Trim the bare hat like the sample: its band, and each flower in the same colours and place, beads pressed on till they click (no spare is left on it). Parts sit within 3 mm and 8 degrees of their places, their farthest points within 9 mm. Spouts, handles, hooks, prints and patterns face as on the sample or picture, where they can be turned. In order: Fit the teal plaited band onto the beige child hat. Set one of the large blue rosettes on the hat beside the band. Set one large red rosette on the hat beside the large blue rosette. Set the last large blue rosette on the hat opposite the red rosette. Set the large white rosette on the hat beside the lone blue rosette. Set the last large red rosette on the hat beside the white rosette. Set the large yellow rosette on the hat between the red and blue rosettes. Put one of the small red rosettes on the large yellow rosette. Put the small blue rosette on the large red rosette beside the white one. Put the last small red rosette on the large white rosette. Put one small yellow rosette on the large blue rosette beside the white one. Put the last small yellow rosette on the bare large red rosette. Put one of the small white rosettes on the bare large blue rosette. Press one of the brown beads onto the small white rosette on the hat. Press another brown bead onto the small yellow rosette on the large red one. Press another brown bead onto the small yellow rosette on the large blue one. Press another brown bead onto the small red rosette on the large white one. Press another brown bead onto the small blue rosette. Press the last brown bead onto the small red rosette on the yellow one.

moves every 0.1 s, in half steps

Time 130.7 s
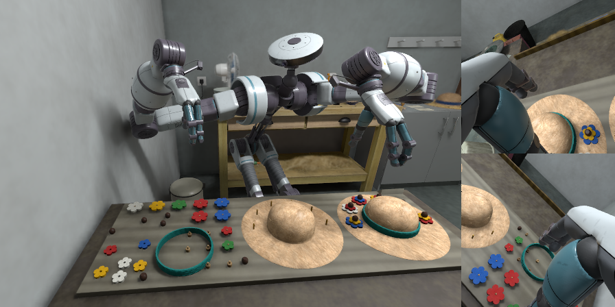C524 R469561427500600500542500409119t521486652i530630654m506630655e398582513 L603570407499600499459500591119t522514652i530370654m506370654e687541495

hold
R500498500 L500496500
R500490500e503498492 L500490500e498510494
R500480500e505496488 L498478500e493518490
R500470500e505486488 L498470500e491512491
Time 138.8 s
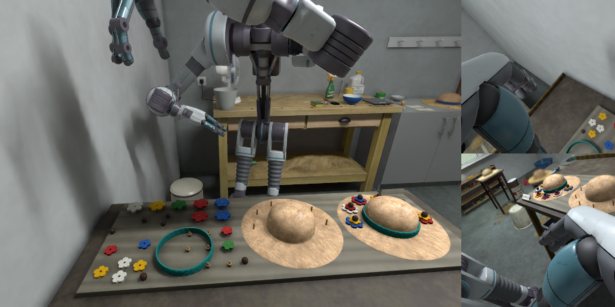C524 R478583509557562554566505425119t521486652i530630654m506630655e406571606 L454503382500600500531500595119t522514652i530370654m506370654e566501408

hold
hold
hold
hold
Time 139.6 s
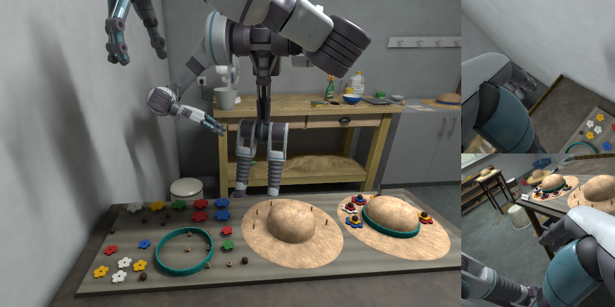C524 R478583509557562554566505425119t521486652i530630654m506630655e406571607 L453503382499600500532500595119t522514652i530370654m506370654e565501408

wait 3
Li501500500
Li502500500m501500500
Li503500500m502500500
Lm503500500
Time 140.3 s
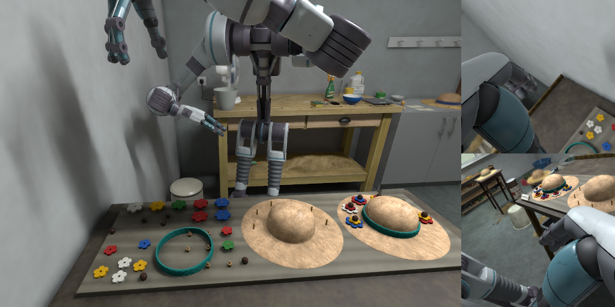C524 R478583509557562554566505425119t521486652i530630654m506630655e406571607 L453502382499600500532500595119t522514652i532371654m507370654e565501408

Li502500500
hold
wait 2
L519504513500498500500t500498501i500505501m500503500e524490496
L538514525500494500500t500494501i500509501m500506500e550480492
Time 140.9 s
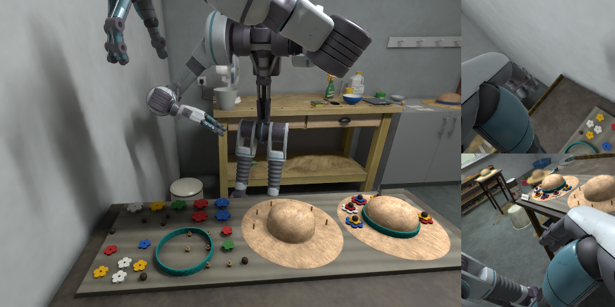C524 R478583509557562554566505425119t521486652i530630654m506630655e406571607 L454503383499600500531500595119t522513652i534372654m509370654e566501408

L552540532500490500500t500491501i500511500m500509500e573472489
L552570532502488500500t500489501i500511500m500511500e579474490
L542596523502488500500t500489501i500510500m500511500e562504495
L525606514502488500500i500510500m500511500e538536501
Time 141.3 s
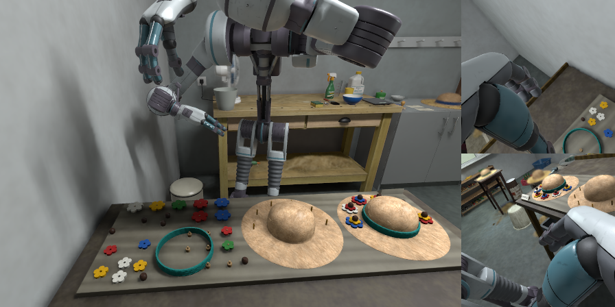C524 R478583509557562554566505425119t521486652i530630654m506630655e407571607 L464515389499600499524501597097t522502655i534386655m509383654e581497406

L511618507502488498500i500511500m500511500e516560503
L504618504502488498500t500499498i500511500m500511500e508564503
L502616502500488500500t500495499i500511500m500511500e502562506
L502614502500486500500t500492499i500511500m500511500e503560510
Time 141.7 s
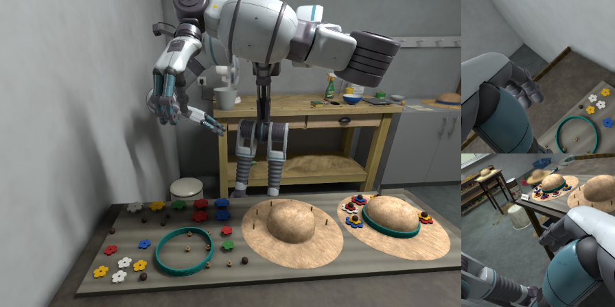C524 R478583509557562554566505425119t521486652i530630654m506630655e406571607 L466536390500600500517500599080t522497654i534398655m509395654e583509407

L502616500500486500500t499490500i500511500m500511500e499560510
L500616500500488500500t499489500i500511500m500511500e497560512
L500618500500488500500t500489500i500511500m500511500e497562512
L498614500500488500500t500489500i500505500m500511500e495558514
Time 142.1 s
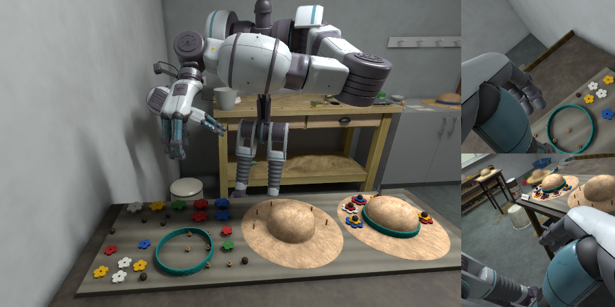C524 R478583509557562554566505425119t521486652i530630654m506630655e406571607 L466562390500600500507500600051t521483653i534414655m509410655e583522409

L500616500500486500500t500489500i500505500m500505500e493558517
L502616500500486500500t500489500i500504500m500505500e491558519
L500614500498488500500t500489500m500504500e491556521
L500616500500488500500t500498500m500502500e489558521
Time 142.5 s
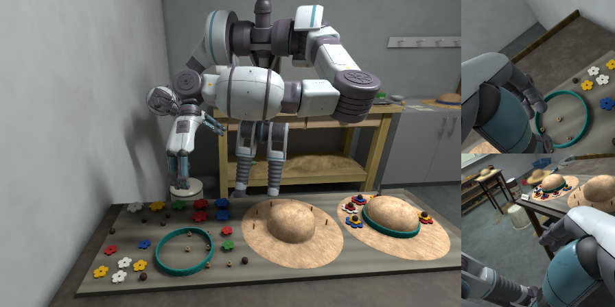C524 R478583509557562554566505425119t521486652i530630654m506630655e406571607 L466586390500600500497500600031t521470653i534419655m509418655e581533413

L500616500500488500500t501492498i500505499m500506498e488556523
L500614500500488500500t500498500i501500500m500501500e488556523
L500600500498488500500t500499500i500499500e488548523
L500584502498490500500t500493498i499502499m500503499e487540519
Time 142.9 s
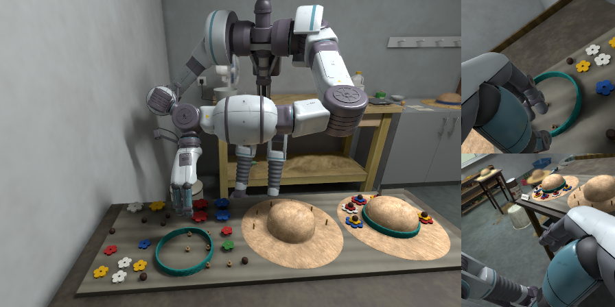C524 R478583509557562554566505425119t521486652i530630654m506630655e406571607 L466609390500600501489499599025t522466653i534421654m509421654e579544418

L500548500t499500500i500499500m500499500
Lt500499500i500501500m501500500
Lt500494499i500502499m500502499
Lt501486497i499506498m500506498
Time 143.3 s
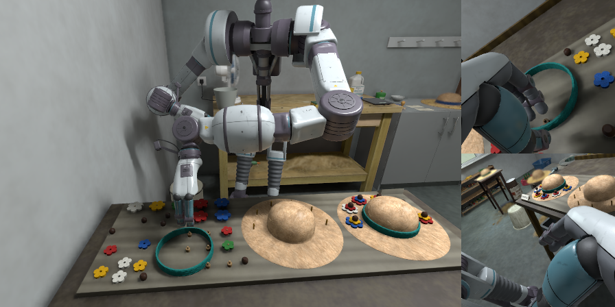C524 R478583509557562554566505425119t521486652i530630654m506630655e406571607 L466615390500600500486500599021t522463652i534422654m509422654e578547419

L498500498500498500500t500501501i500498501m500498501
L487502493500490500500
L475504488500480500500
L465508483500472500500
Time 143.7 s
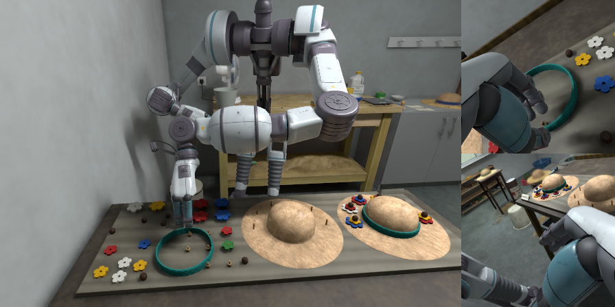C524 R478583509557562554566505425119t521486652i530630654m506630655e406571607 L464615389500600500482500598021t521462653i533421655m509421654e574548420

L462512481500468500500
L471520484498466500500
L483532491498468500500e447516520
L494534496498474500500
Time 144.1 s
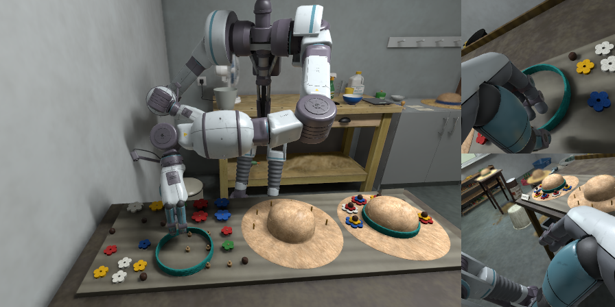C524 R478583509557562554566505425119t521486652i530630654m506630655e406571607 L458620386500600501458499591024t521464653i534420655m509420655e561552424

L498528498498478500500
L500520500498484500500
L498516502500488500500
L500508500
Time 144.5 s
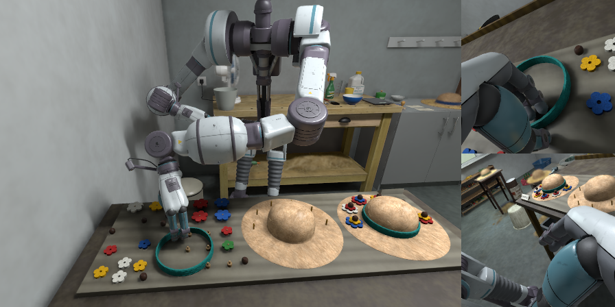C524 R478583509557562554566505425119t521486652i530630654m506630655e406571607 L457624386500600500447500585024t521464653i534420655m509420655e556554427

hold
hold
hold
L500504500
L500508500
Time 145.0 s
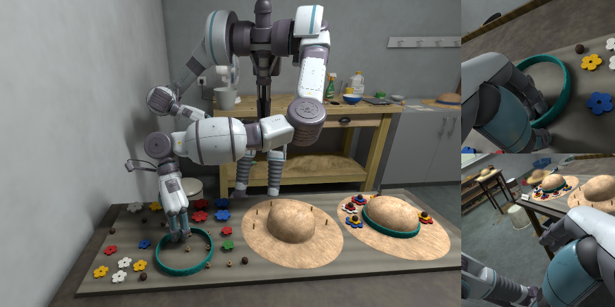C524 R478583509557562554566505425119t521486652i530630654m506630655e406571607 L458625386500600500446500584024t521464653i534420655m509420655e556554427

hold
hold
Lt500496500i500505500m500504500
Lt500495500i500506500m500505500
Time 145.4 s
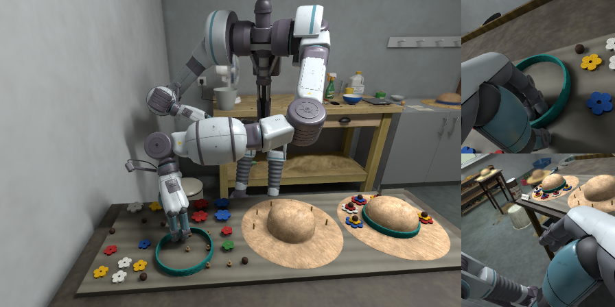C524 R478583509557562554566505425119t521486652i530630654m506630655e406571607 L458625386499600500446500584022t521463653i534421655m509422655e556555427

Li500507500m500506500
Lt500495500i500508499m500506500
Lt500496500i500509499m500506500
Lt500496500i500509499m500506500
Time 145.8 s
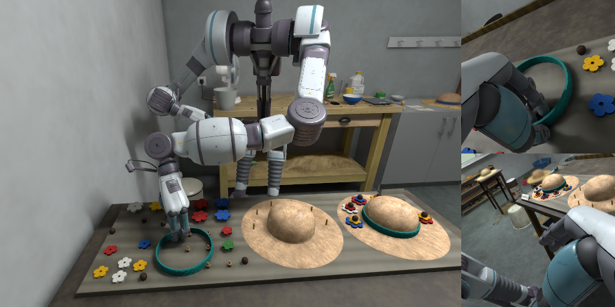C524 R478583509557562554566505425119t521486652i530630654m506630655e406571607 L458625385500600499446501584010t522457653i534425656m509429655e556555427

Lt500495500i499510499m500506500
Lt500495500i499511499m500506500
Lt500495500i499512498m500506500
Lt500495499i499512497m500506499
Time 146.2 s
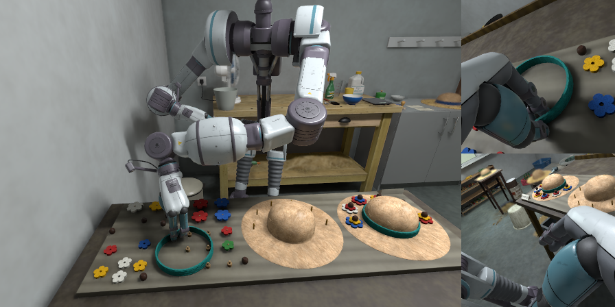C524 R478583509557562554566505425119t521486652i530630654m506630655e406571607 L458625385500600499446501584000t522454654i535431657m509435656e556554427

Lt500494499
Lt500496499m499503498
Lt500492498i498507498m499505498
Lt501488496i497509497m499507496
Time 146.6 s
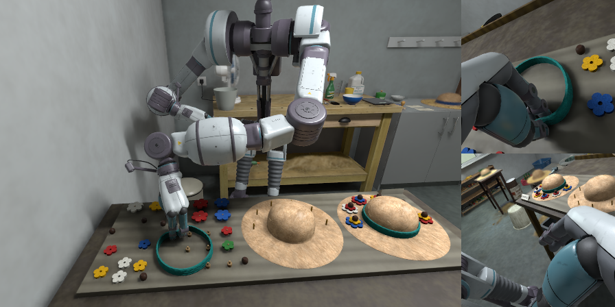C524 R478583509557562554566505425119t521486652i530630654m506630655e406571607 L458625385500600500446500584000t521453654i535435656m509434656e556554427

Lt501487496m499508496
hold
L498500502
L498488500500500500500
L502468496498500500500
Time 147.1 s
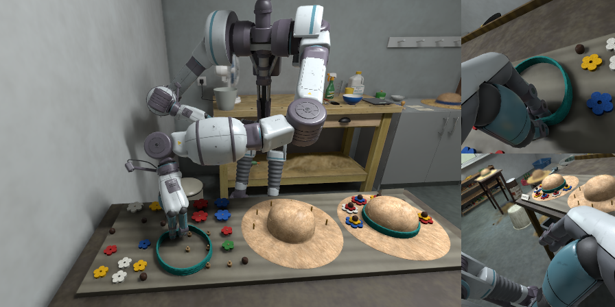C524 R478583509557562554566505425119t521486652i530630654m506630655e406571607 L458624386500600500446500584000t521453654i534435656m509435655e556555427

L505444492e507472483
L511428487498500498500e511464479
L513414483498500498500e510458475
L516408477498500496500e514458473
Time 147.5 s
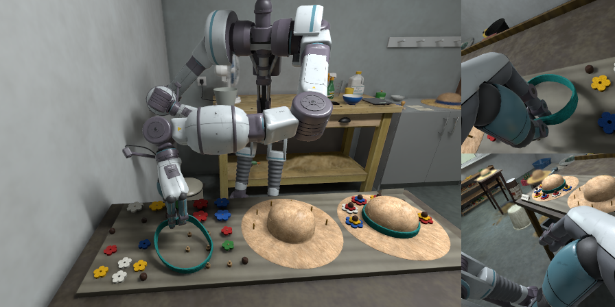C524 R478583509557562554566505425119t521486652i530630654m506630655e406571607 L459610383500600498446502584000t521453654i534435656m509435655e559548423

L522402470498500496500e518454471
L532404472498500496500e528438466
L542406477498500498500e541408455
L555410482498500498500e551384450
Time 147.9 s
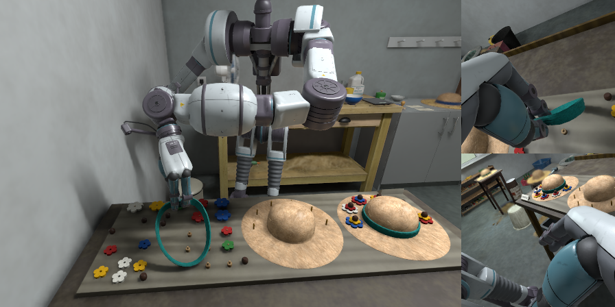C524 R478583509557562554566505425119t521486652i530630654m506630655e406571607 L465590378502600495447505584000t521453654i534435656m509435655e564535416

L565416489498498496500e559376454
L578426496498498496500e567374461
L586438502e576376470
L596454503500500496500e583378480
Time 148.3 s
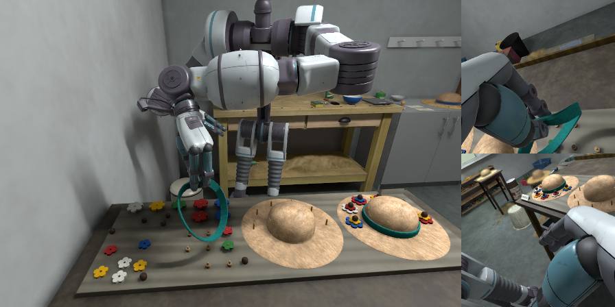C524 R478583509557562554566505425119t521486652i530630654m506630655e407571607 L478576376503600493446508584000t521453654i534435656m509435655e578510407

L605468506500500496500e581380488
L609482508498498496500e586406498
L609490508e593444505
L609496510500500498500e599476509
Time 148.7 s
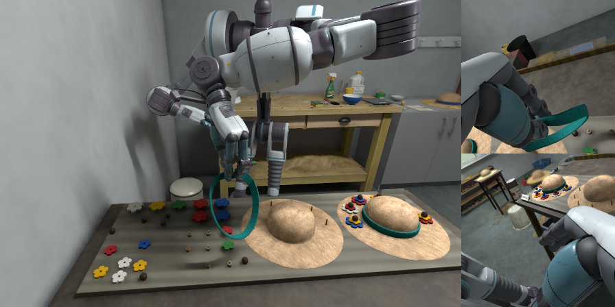C524 R478583509557562554566505425119t521486652i530630654m506630655e407571607 L501570377505599490447511584000t521453654i534435656m509435655e596491407

L609504512500500496500e599492513
L609508514e597498517
L605506514498498496500e596494523
L606516520498500496500e594502525
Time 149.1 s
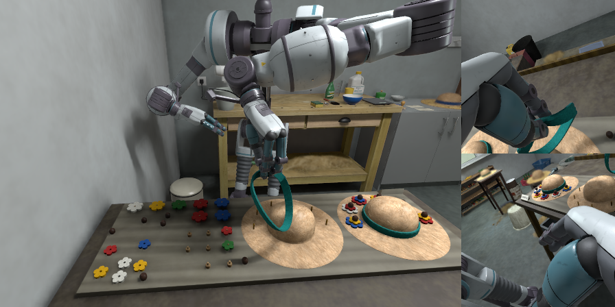C524 R478583509557562554565505425119t521486652i530630654m506630655e407571607 L521570379506599489447513584000t521453654i534435656m509435655e616490410

L602520525e592504529
L596524527498500498500e584508530
L584522528498498498500e572508529
L568524527498498496500e556510524
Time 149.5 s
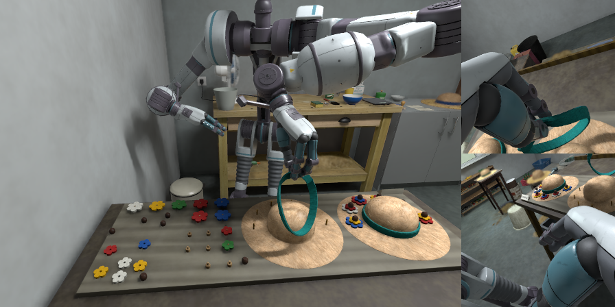C524 R478583509557562554565505425119t521486652i530630654m506630655e406571607 L541574384507599486447516583000t521453654i534435656m509435655e634491416

L550520522e539508519
L529516516
L513510509
L502502502
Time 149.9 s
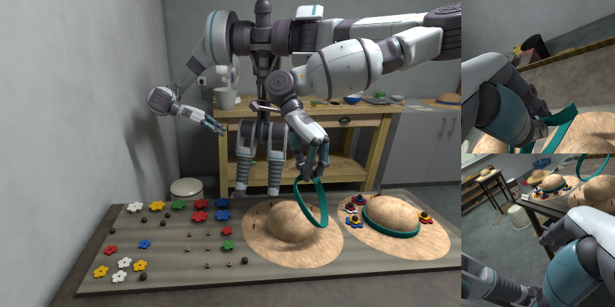C524 R478583509557562554566505425119t521486652i530630654m506630655e407571607 L550578389509599485447517583000t521453654i534435656m509435655e640493419

hold
hold
hold
hold
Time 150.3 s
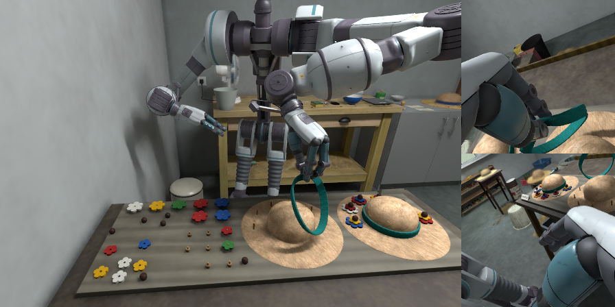C524 R478583509557562554566505425119t521486652i530630654m506630655e406571607 L550578388509599486447517583000t521453654i534435656m509435655e640493419

hold
hold
hold
hold
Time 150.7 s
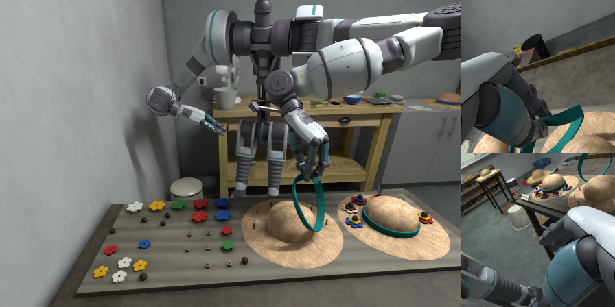C524 R478583509557562554566505425119t521486652i530630654m506630655e406571607 L550578388509599486447517583000t521453654i534435656m509435655e640493419

hold
hold
hold
hold
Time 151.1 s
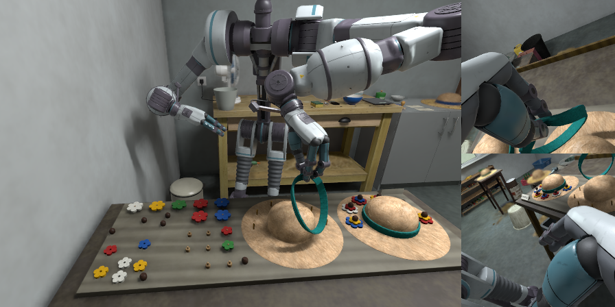C524 R478583509557562554566505425119t521486652i530630654m506630655e406571607 L550578388509599486447517583000t521453654i534435656m509435655e640493419

hold
hold
hold
hold
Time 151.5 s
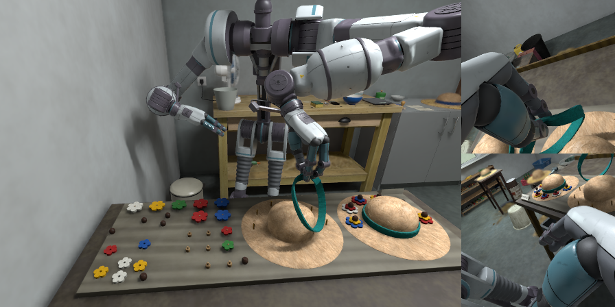C524 R478583509557562554566505425119t521486652i530630654m506630655e406571607 L550578388509599486447517583000t521453654i534435656m509435655e640493419

hold
hold
hold
hold
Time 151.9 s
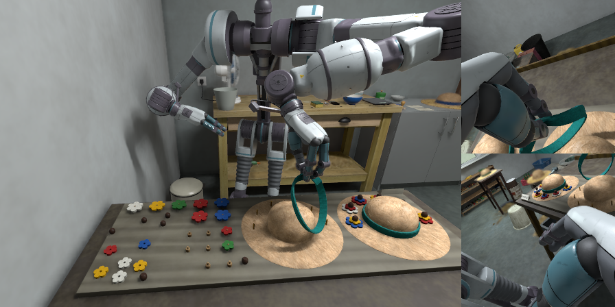C524 R478583509557562554566505425119t521486652i530630654m506630655e406571607 L550578388509599486447517583000t521453654i534435656m509435655e640493419

hold
hold
L496516500
L492532501502500502500
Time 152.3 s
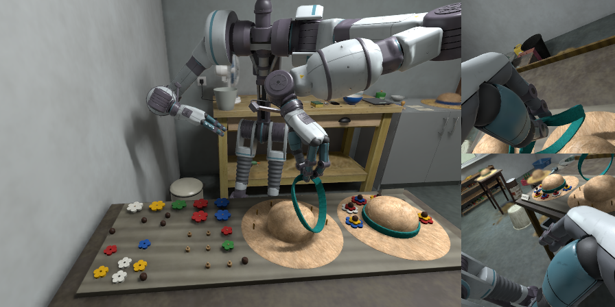C524 R478583509557562554566505425119t521486652i530630654m506630655e406571607 L550579388509599485447517583000t521453654i534435656m509435655e640493419

L488548503504500504500
L486552503504500504500e485522493
L483552511504502504500e479522491
L481550519504502504500e479524491
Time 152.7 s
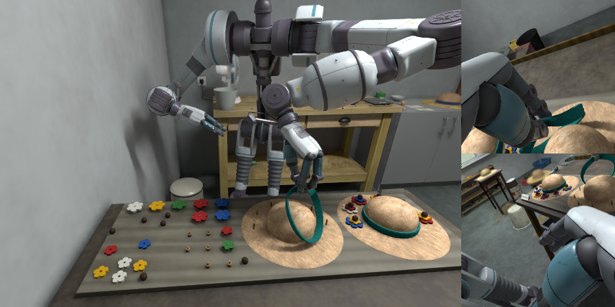C524 R478583509557562554566505425119t521486652i530630654m506630655e406571607 L547589390507599489447513584000t521453654i534435656m509435655e636498418

L478546528506500504500
L476542532506500504500
L474538534504500504500
L475536538504500504500
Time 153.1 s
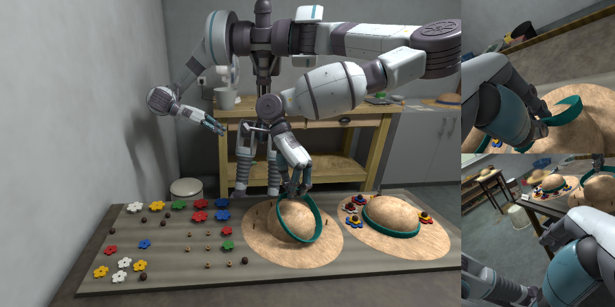C524 R478583509557562554566505425119t521486652i530630654m506630655e406571607 L542598396504600492447509584000t521453654i534435656m509435655e632504416

L473532540506500504500e471522492
L473530542506500504500e471520492
L473530540504500504500
L473532542506500504500
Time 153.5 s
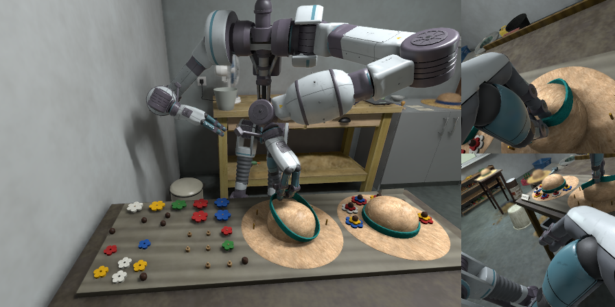C524 R478583509557562554566505425119t521486652i530630654m506630655e406571607 L537603403502600496446505584000t521453654i534435656m509435655e626509414

L477532536
L480534530504502504500
L487534521504500502500
L493526513504500502500e490510499
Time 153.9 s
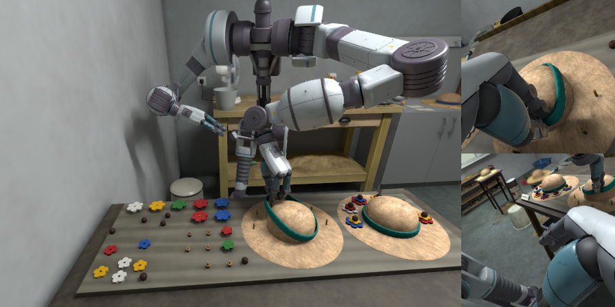C524 R478583509557562554566505425119t521486652i530630654m506630655e406571607 L533610411500600499447501585000t521453654i534435656m509435655e622515414

hold
hold
L500500500
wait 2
Lt501492497i499504498m500503498
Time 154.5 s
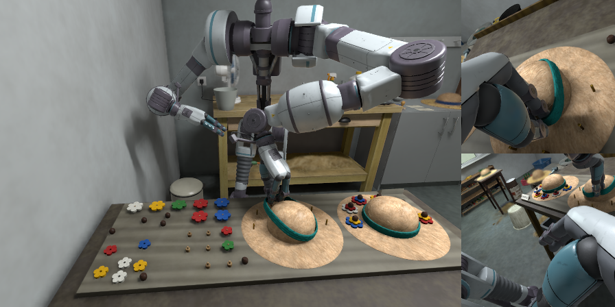C524 R478583509557562554566505425119t521486652i530630654m506630655e406571607 L532613412500600500446500584000t521453654i534435656m509435655e621515414

Lt501501499i500491501m500495499
Lt500506499i499489499m500489499
Lt500508500i499488500m500489500
Li499493498m500488501
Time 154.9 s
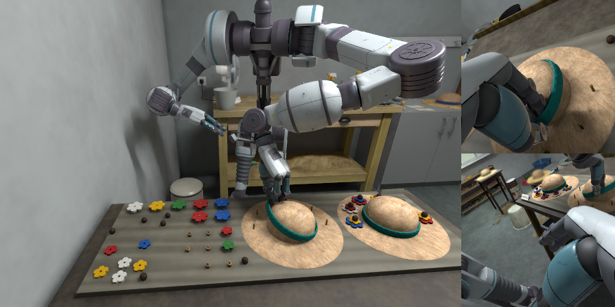C524 R478583509557562554566505425119t521486652i530630654m506630655e406571607 L532613412500600500447500585006t521456653i534428655m509431653e621515414

Lt500503500i500498499m500489502
Lm500489502
L504500496m500489503
L504486496
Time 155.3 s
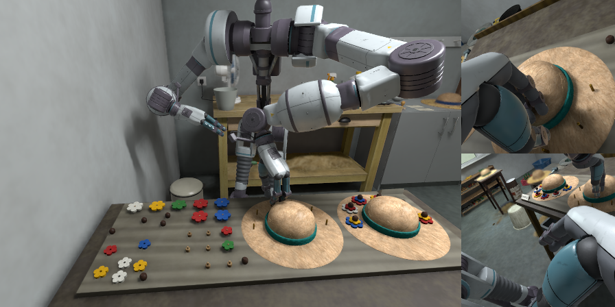C524 R478583510557562554566505425119t521486652i530630654m506630655e406571607 L531612412500600500447500585015t521460653i534424654m509426652e621515414

L504470496m500490504
L502454496498500502500m501493503
L498448496m500503500e510472499
L480454499494500504500m500506499e494476494
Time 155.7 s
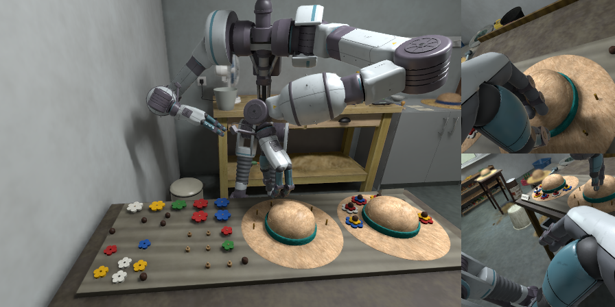C524 R478583509557562554566505425119t521486652i530630654m506630655e406571607 L532604411499600499446500584020t521460653i534424654m509417656e623511414

L462468501492500507500m500506498e477490490
L448484502491500509500m500504499e463504489
L444492500491500509500e457510489
L448494500491500509500e459510491
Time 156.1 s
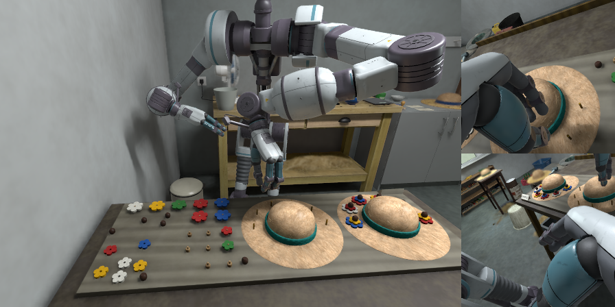C524 R478583509557562554566505425119t521486652i530630654m506630655e406571607 L522599411493600493446502584016t521460653i534424654m509424654e617511412

L458498503492502507500e465510492
L476500502
L492500501498500502500
hold
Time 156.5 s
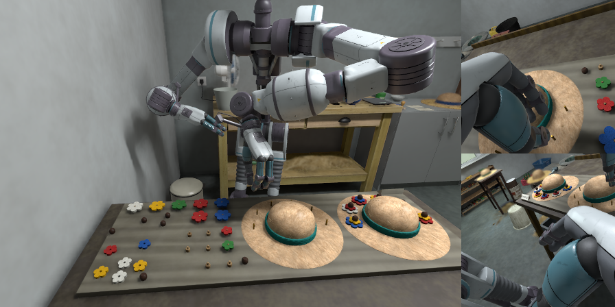C524 R478583509557562554566505425119t521486652i530630654m506630655e406571607 L516599411490599490447504585016t521460653i534424654m509424654e612512411

hold
L500500500
Lt500505502i500492503m500504497
Lt499521503i497475504m498517482
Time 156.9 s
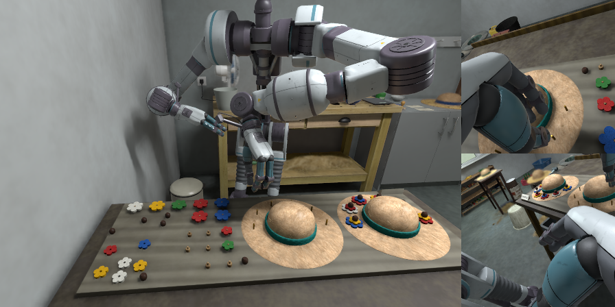C524 R478583509557562554566505425119t521486652i530630654m506630655e406571607 L516599411490599490446503584020t521463654i534419656m509426652e612512411

Lt500539502i494460502m498524459
Lt500545498i490458497m500517449
Lt501534495i492471494m501506462
Li494486496
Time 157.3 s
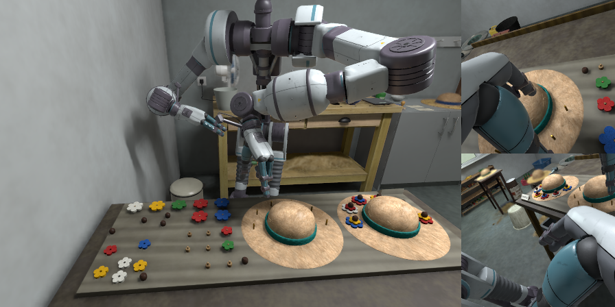C524 R478583509557562554566505425119t521486652i530630654m506630655e406571607 L517599411490599490446503584074t521507654i525376655m508448601e612512411

Lt500507498i497494498m501500494
Lm500498495
hold
L500496500t500493502i499508502
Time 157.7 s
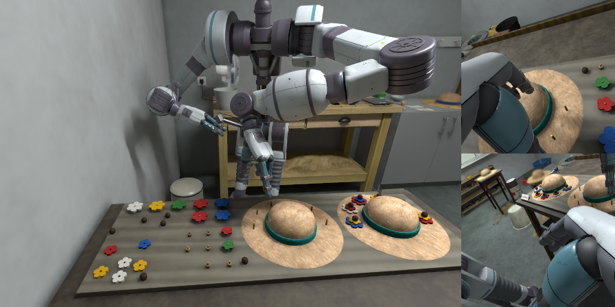C524 R478583509557562554566505425119t521486652i530630654m506630655e406571607 L517599411490599490447503584085t521514652i522371653m508446593e612512411

L500484500t500489502i499511502
L496470502t500487501i499512501
L481462511500494500500t500488500i500510500
L460464525500490500500t500491500i500510500e447496488
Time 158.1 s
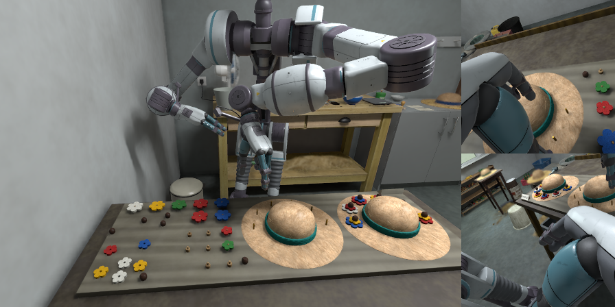C524 R478583509557562554566505425119t521486652i530630654m506630655e406571607 L514593413490599489444503583062t521498653i521386655m508445593e611511410

L435478539500486500500t500491500i500510500e413512486
L419498546500484500500t500491499i500511496e395530490
L419528546502484502500t500490494i501511490e394550500
L431554539502484502500t501490488i502510485e408560507
